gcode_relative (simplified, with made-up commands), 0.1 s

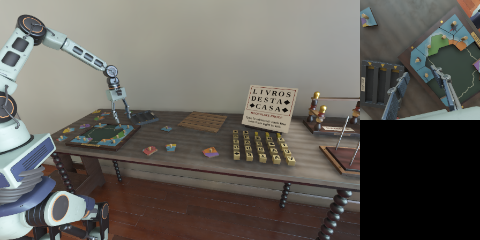R 443 -304 83, -6 -6 -100, -71 71 0, 69. Base. Camera -556 -602 488, 91 -5 -42, -9 -99 -7

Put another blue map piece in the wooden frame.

G91 G1 X-3.9 Y-19.4 Z0.1 A0.2 B-0.1 C6.2 S69.9
